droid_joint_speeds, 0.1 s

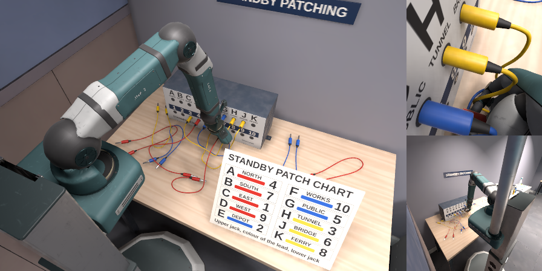R joints 18 68 99 -4 98, 575 -135 50, 49 47 -74, -18 -77 -61, 2, tips 17 34 106, 19 58 109, 6 45 63. Torso joints 792. Base. Camera -150 -433 963, 58 30 -76, 42 -91 -5

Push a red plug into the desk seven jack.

[0.00, 0.00, 0.00, 0.00, 0.00, 1.00, 0.009, 0.068, -0.038, 0.014, -0.070, -0.047, 0.000, 0.000, 0.011, 0.000, 0.000, 0.000, 0.00]
